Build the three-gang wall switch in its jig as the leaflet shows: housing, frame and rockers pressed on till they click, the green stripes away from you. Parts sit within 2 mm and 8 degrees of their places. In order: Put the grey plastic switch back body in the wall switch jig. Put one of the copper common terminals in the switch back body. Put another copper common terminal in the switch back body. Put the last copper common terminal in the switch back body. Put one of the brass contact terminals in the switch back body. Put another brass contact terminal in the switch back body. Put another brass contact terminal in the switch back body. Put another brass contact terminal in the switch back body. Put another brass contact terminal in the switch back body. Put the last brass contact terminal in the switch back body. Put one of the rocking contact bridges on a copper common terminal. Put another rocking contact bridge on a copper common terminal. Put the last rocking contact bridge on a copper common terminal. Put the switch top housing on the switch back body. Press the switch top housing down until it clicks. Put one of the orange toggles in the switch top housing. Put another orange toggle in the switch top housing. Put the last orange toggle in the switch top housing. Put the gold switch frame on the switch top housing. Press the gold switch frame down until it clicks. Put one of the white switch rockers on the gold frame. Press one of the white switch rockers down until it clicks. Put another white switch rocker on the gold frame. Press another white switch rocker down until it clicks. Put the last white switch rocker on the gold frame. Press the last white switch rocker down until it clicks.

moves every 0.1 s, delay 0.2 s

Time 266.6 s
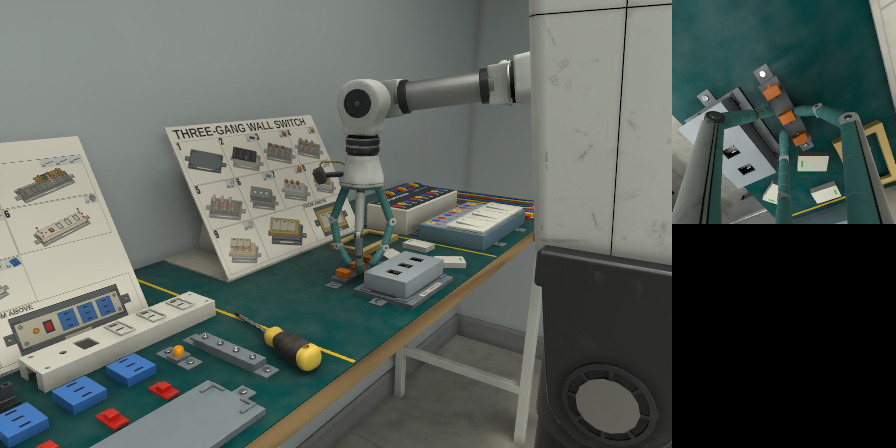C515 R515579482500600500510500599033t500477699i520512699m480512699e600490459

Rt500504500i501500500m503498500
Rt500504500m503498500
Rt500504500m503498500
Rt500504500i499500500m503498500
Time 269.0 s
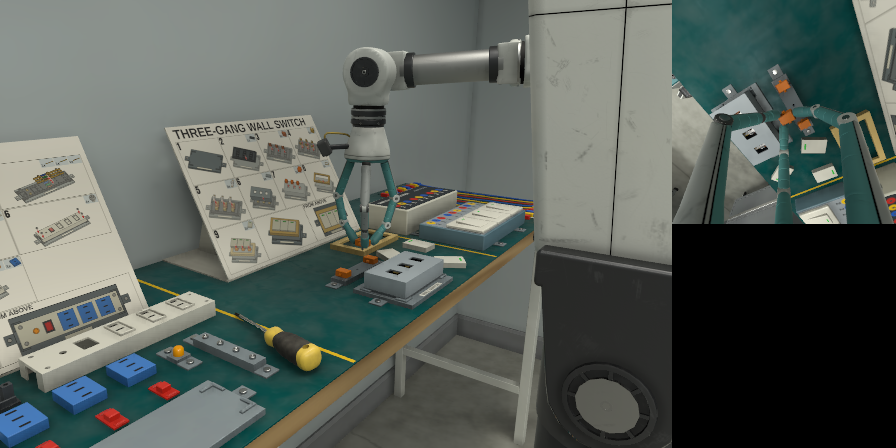C515 R518565476500600500510500599021t500486699i519511699m487508699e606483459

R526501456
R521506463
R515511472
R509514483499501499500i494498499m507495497
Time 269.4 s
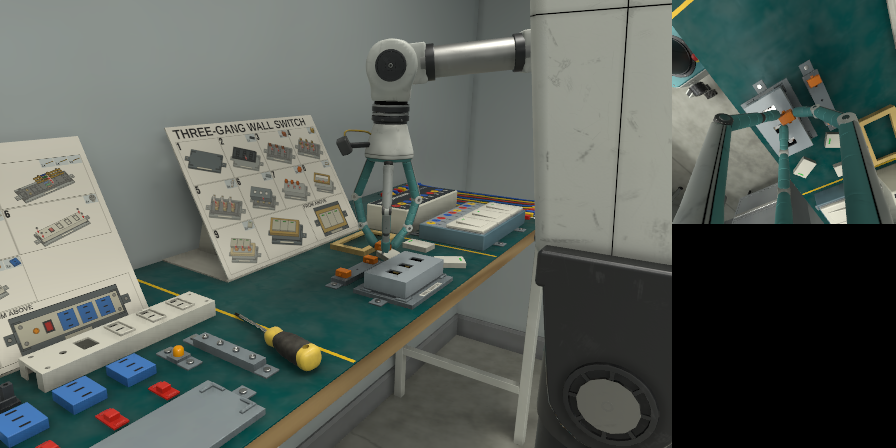C515 R527565461499600501510500599021t500486699i519511699m487508699e615478457

R504514492
R502509497
hold
hold
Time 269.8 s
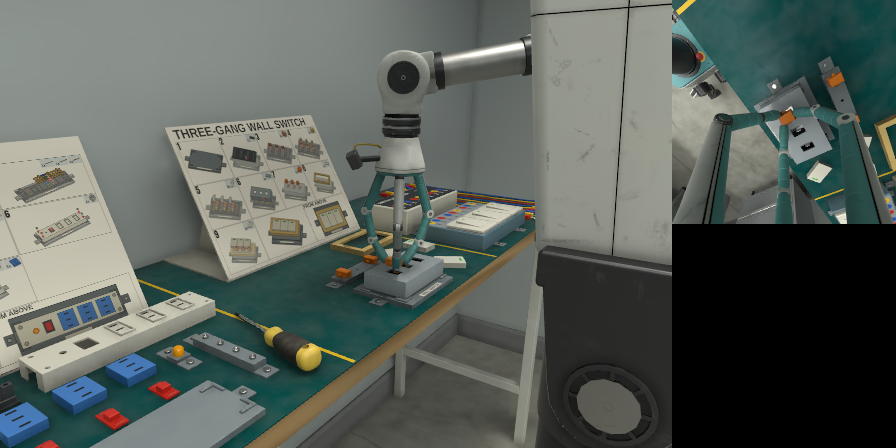C515 R529569459500600500511500599021t500487699i519511699m487507699e616478456

R500499498
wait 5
R500499499
R500500500501501501500
R500501500
R501502500
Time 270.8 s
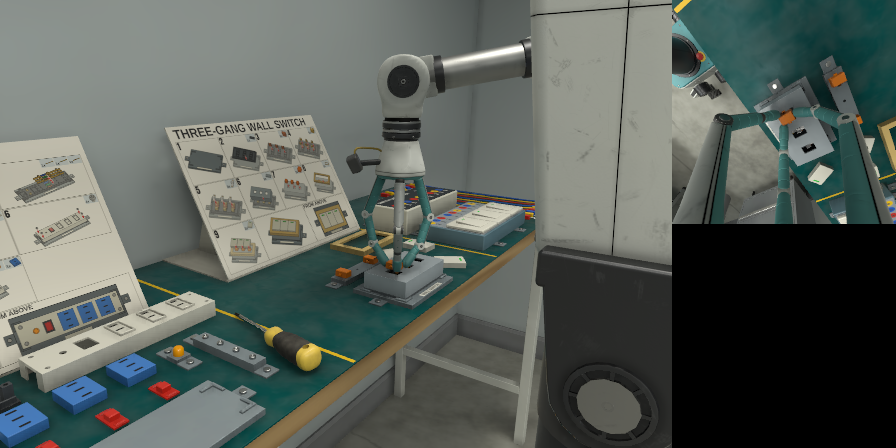C515 R529570458500600500511500599021t500487699i519511699m487507699e616478456

R501503499i495496499
R500503499
R500503499
R500503499
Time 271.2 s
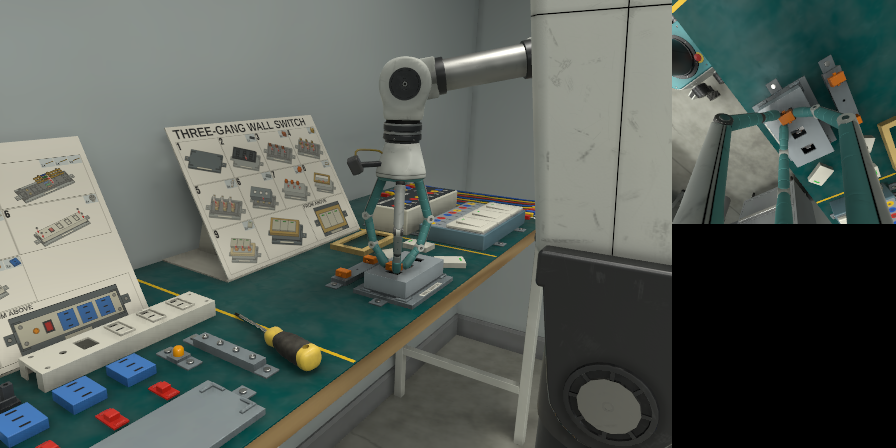C515 R529571459500600500512500599021t500486699i519511700m487507699e616478456

R500503498
hold
R500498499t500505498i494497498m508494496
R500498499t500506498i493497498
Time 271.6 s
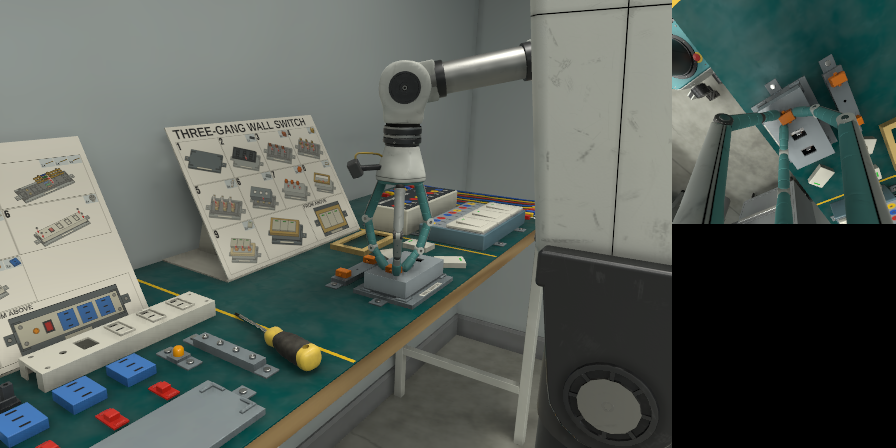C515 R529572459499600500512500599021t500486699i519510699m487507699e616478456

hold
R500499498m508494497
hold
hold
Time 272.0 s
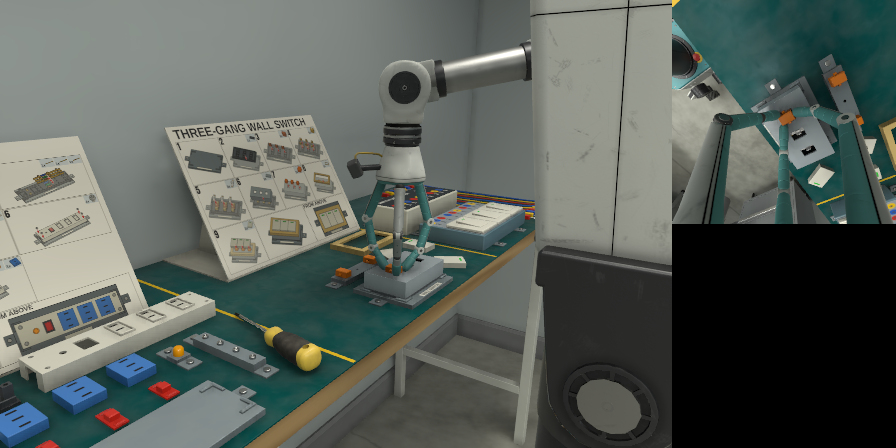C515 R529572459499600500512500599021t500486699i519511699m487507698e616478456

Rt500504499i496497499m506496498
Rt500501500i499499500m502499500
Rt500499500i501500500m499500500
Rt500499500i501501500m499501500
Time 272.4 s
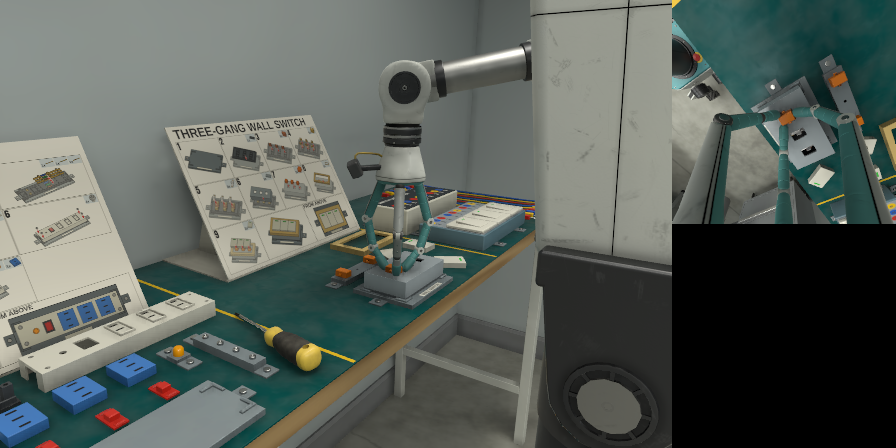C515 R529572459499600500512500599021t500486699i519511699m487507699e616478456

Rt500498500i502501500m498501500
Rt500497500i503501500
Rt500492500i506504500m495503500
Rt500491500i508505500m494504500
